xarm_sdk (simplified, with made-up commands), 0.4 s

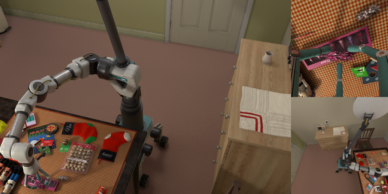R 794 -136 776, 0 0 -100, 65 76 0, 46, tips 0 -29 200, 25 15 200, -25 15 200. Base. Camera 1257 700 2228, -62 -29 -72, -42 91 -1
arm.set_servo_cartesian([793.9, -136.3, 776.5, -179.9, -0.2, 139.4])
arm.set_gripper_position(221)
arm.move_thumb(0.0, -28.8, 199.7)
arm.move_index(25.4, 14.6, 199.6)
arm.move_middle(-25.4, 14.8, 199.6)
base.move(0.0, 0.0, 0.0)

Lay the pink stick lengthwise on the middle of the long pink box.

arm.set_servo_cartesian([793.7, -135.8, 772.1, -180.0, -0.2, 139.4])
arm.set_gripper_position(64)
arm.move_thumb(0.0, -17.4, 198.3)
arm.move_index(14.0, 8.3, 197.8)
arm.move_middle(-14.4, 8.2, 198.0)
